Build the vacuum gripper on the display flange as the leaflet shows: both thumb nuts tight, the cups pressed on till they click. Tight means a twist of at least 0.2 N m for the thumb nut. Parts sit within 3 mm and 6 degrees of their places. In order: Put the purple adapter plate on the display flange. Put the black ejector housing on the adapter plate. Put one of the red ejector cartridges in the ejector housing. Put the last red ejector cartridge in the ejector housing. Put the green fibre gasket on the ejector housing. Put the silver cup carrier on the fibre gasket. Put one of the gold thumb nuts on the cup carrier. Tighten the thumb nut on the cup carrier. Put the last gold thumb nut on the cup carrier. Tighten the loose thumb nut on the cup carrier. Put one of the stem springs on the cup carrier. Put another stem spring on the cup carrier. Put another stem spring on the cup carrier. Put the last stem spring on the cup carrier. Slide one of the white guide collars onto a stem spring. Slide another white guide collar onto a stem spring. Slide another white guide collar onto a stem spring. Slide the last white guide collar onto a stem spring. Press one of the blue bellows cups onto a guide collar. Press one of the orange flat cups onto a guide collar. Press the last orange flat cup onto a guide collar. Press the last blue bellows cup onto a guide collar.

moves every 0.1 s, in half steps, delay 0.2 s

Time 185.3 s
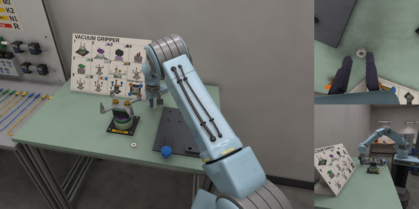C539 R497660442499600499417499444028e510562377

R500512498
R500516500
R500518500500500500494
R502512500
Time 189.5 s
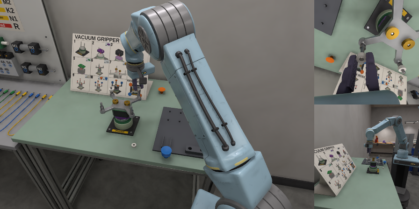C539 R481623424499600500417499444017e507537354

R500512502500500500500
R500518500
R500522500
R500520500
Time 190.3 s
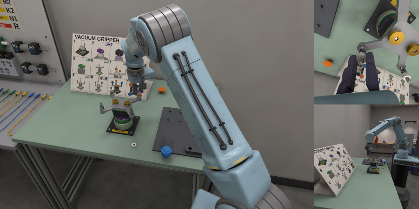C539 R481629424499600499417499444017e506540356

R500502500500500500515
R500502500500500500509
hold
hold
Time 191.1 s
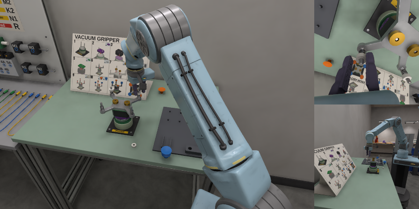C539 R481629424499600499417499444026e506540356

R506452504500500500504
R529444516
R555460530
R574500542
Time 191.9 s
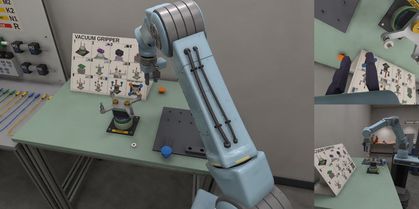C539 R496622432499600499417499444030e514538360

R586552549e530538548
R590552549500500500496
R586552549
R586550549
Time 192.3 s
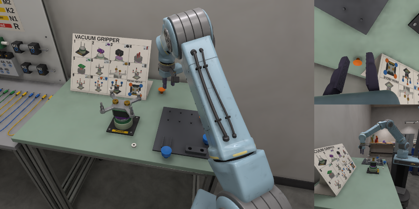C539 R512632441499600500417499445033e522545370

R588552549
R586552547
R586552547
R584550547
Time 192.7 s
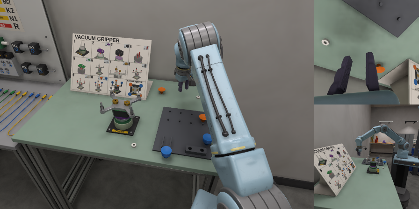C539 R534645454499600499417499445028e532556381

R574546542
R550542528502500498500
R527536514
R508520505
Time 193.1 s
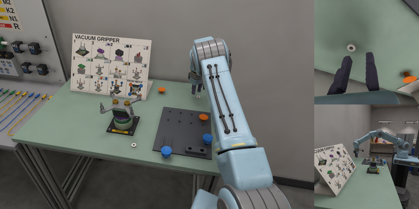C539 R551655464499600499417499445028e543570390

R502506502
hold
hold
R500506500
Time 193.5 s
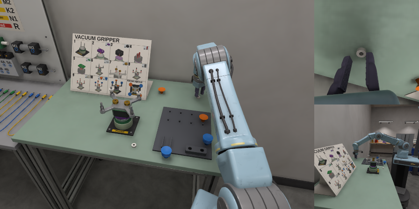C539 R555660466499600500417500445028e545575392

R500512500
R500518500
R500518502500500500494
R500512502
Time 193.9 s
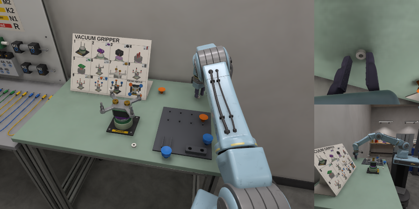C539 R555662466500600500417500445028e545575392

R502504502
hold
hold
R500500500498500500487
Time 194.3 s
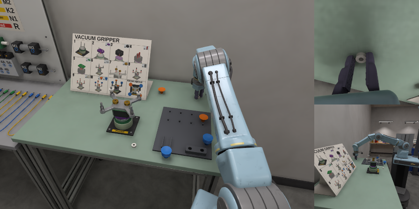C539 R555664466500600500417500445022e546577393

hold
R500500500500500500500
hold
R500496500
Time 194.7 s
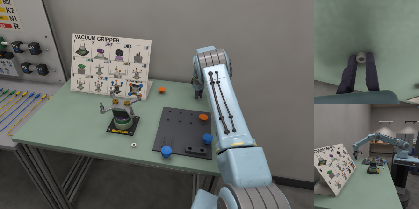C539 R555664466499600499417499445017e546578393

R498480498
R494462495
R478450480
R461452465
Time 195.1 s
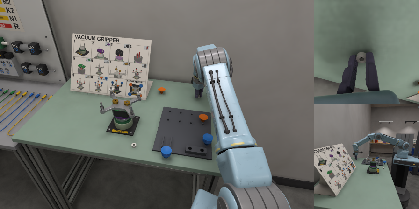C539 R555661466499600500417499445017e546576393

R457462463
R468480471
R483492483
hold
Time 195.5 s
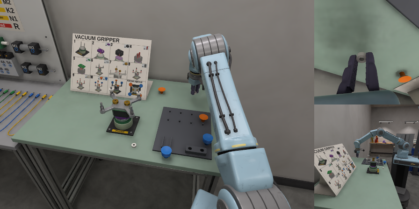C539 R548653460500600500417500445017e541565388

hold
hold
R489484491
R476470480
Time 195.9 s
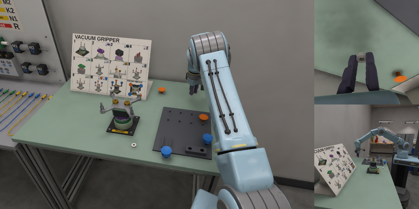C539 R546652458500600500417499445017e539562386

R457464461
R437468447500500500500
R427468438
R422468434
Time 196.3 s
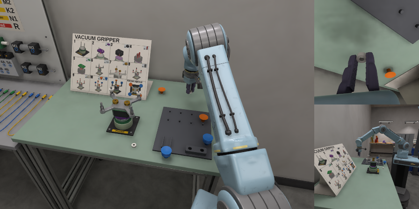C539 R539646452500600500417500445017e536556382

R426470434
R424468434500500500500e453452444
R424468434
R427468436
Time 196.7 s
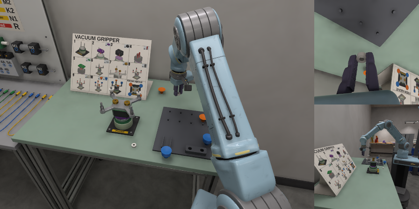C539 R523639437500600500417500445017e527544371

R424468434
R422468434
R422468434
R424468434500500502500
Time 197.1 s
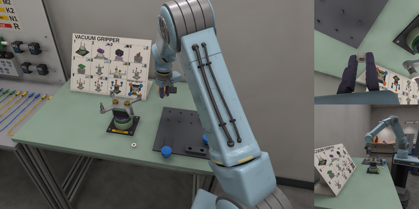C539 R509633425500600500417500445017e518535358

R424468434
R425470436
R427470438
R431474441
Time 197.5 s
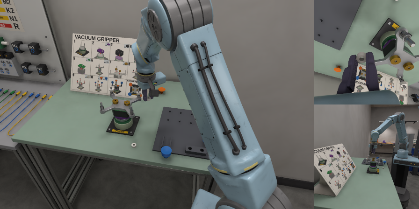C539 R490625409499600501417500445017e513528345

R452492458
R472508474
R487510489
hold
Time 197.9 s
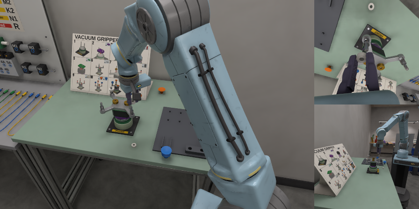C539 R479621398500600501417500445017e509525336

hold
R500500500
hold
R500502500
R500506500
R500508502500500498500
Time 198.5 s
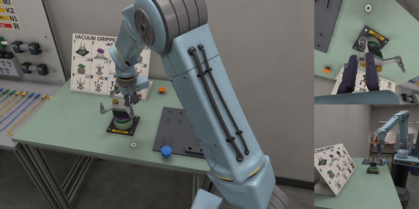C539 R477622397499600501417500445017e508525336

R498508502
R498508500
R500510500
R500518500
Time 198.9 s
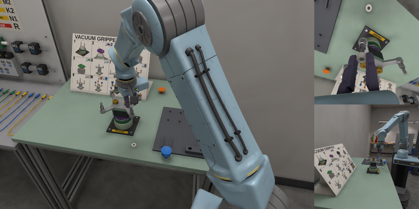C539 R477624397500600500417500445017e507526336

R500524500
R500518500
R500512500
hold
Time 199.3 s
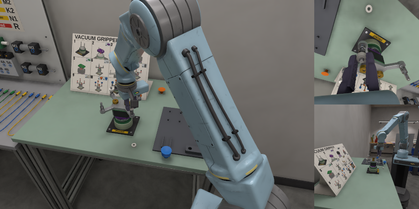C539 R477628397500600500417501445017e506527338

hold
hold
R500500500500500500515
R500500500500500500509
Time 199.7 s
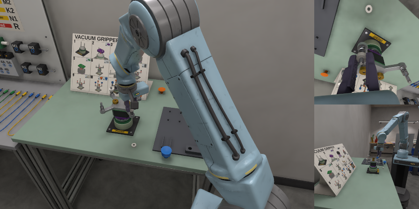C539 R477629397500600500417500445017e505528338

hold
hold
hold
hold
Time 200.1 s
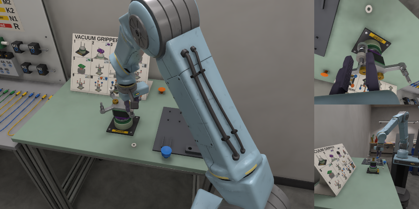C539 R477629397500600500417500445026e505528338

hold
R496500498
R496490496
R498472496
R503460486500494500505
R507462463500486500500
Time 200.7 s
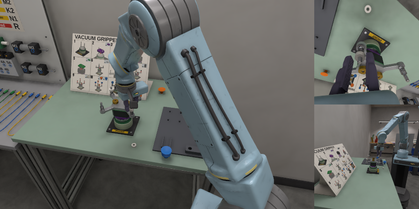C539 R476627396500600500417500445026e505528338

R513490441498478500500
R516524426498472500497
R514554429498472500500
R509574443500480500500
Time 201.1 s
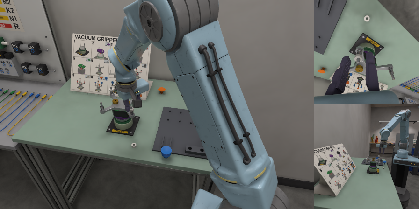C539 R478622389500600500422500437031e510522332

R507590467500486500500
R503594490
R499594508
R492588523
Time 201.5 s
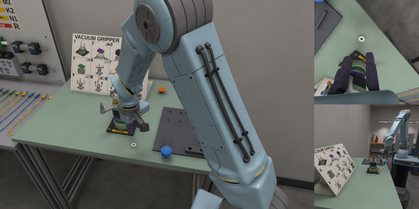C539 R480637377500600500434500425028e509523332

R490572523
R495554514
R498532506
R500514502
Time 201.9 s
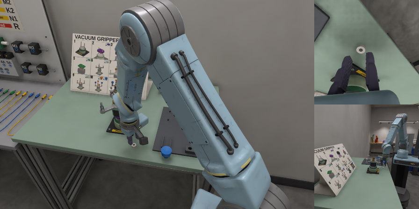C539 R479657380500600499434499425028e501534344

hold
R500500500
hold
R500502500
R500506500
R500514500
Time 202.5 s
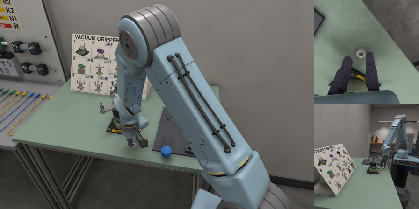C539 R479660381500600499434499425028e499537347

R500520500
R500516502500500498494
R502508502
R500502502500500500500
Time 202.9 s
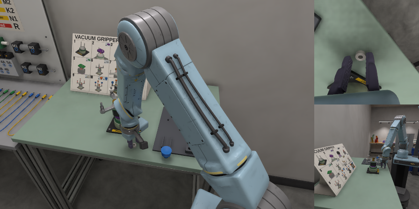C539 R479663381500600500434499425028e498539348

hold
hold
R500500500500500500488
hold
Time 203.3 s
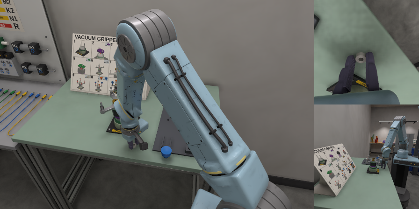C539 R479664381500600499434500425022e498540349

hold
hold
R500496500
R502484500
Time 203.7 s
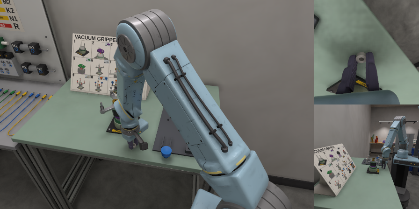C539 R479664381500600499434500425017e498540349

R502470498
R503456490
R505452484e513466461
R507456483
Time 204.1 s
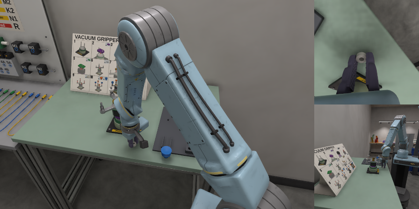C539 R479660381500600499434500425017e499538347

R505468488
R504484494
hold
hold
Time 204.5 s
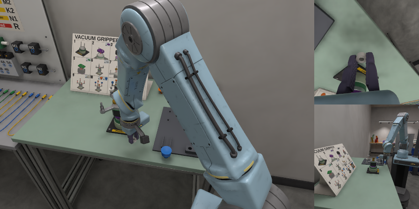C539 R480652378500600500434500425017e502531340

hold
R496478502
R493452507
R477432516
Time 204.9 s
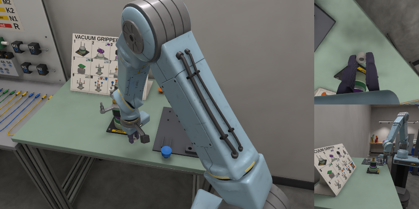C539 R481650378500600499434500425017e502531339

R458428529
R439434545
R428446552
R424452556
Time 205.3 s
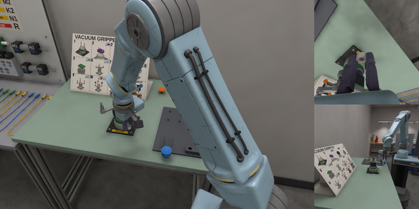C539 R474636382500600499434500425017e505527334

R424454554
R426454554
R432464550
R451484536
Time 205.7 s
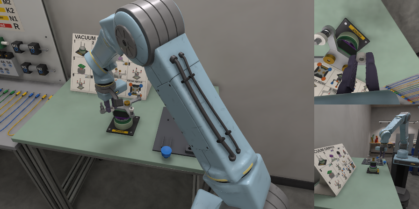C539 R459626393501600499434500425017e499531337

R468502523502500502500
R485508511
hold
hold
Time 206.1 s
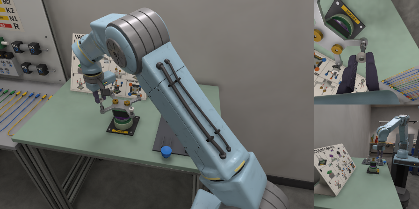C539 R448622401500600500434500425017e494538342

hold
R500504498
R500508498
R500512498
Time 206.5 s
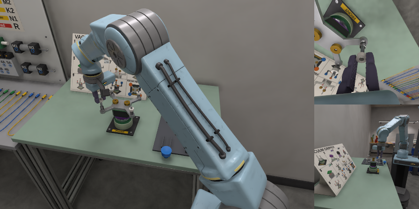C539 R448623401500600500434500425017e494539342

R500514500
R500518500
R500522500
R500520500
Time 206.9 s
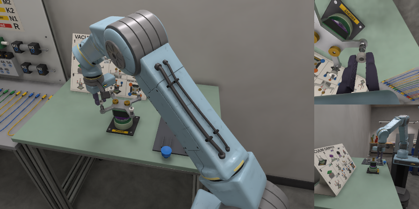C539 R448625401500600500434500425017e493539342

R500512500
hold
R500502500
hold
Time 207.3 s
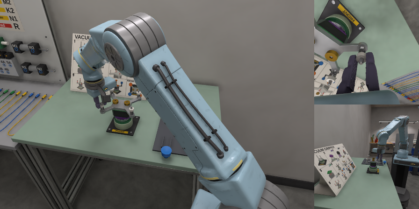C539 R448629401500600500434500425017e492541343

R500500500
R500500500500500500514
R500500500500500500509
hold
hold
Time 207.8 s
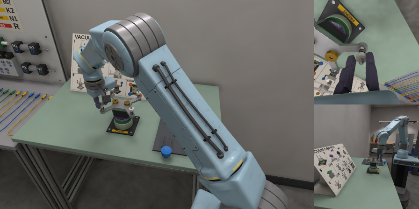C539 R448629401500600500434500425026e492541343

hold
R498500498
R498496496
R498478496
R502454500
R512432499500502502500
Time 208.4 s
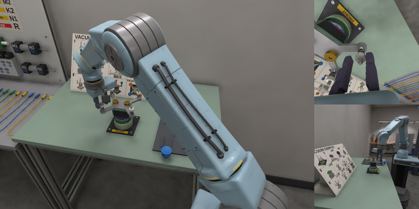C539 R447629401500600500434500425026e492541343

R530424496500504500523
R561442489500510500500
R587478487500514500500
R599510486500514500500
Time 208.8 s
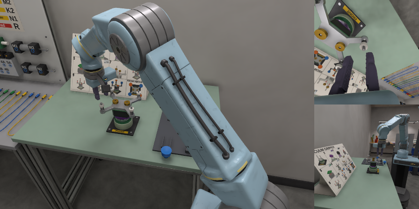C539 R449618400499600500433500426026e497534340

R599530484500514500500
R599540482498514498500
R599540484498514498500
R597538484500514500500e528484494
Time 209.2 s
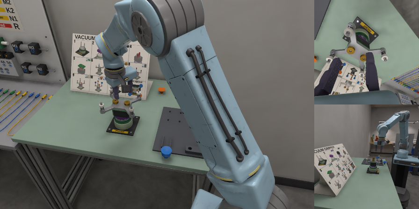C539 R470616397499600501425500433049e508525335

R597538484500514500500e528486498
R597540484500514498500
R599540486500516498500
R599540484500516500500
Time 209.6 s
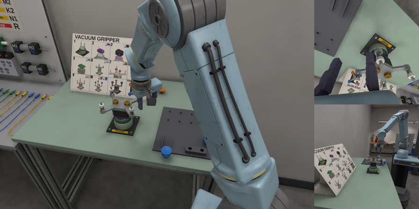C539 R489623394499600500420499441049e515521334

R597538484500514500500
R601540484500514500500
R597538484500514500500
R597538482500514498500
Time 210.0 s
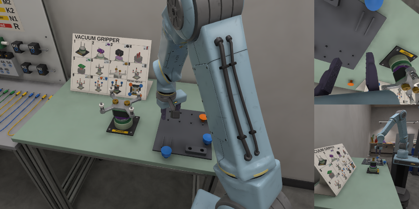C539 R510632391499600500413500450049e522520338

R595538484500514498500
R595538484500514498500
R591538487500514500500
R561536489500510500500
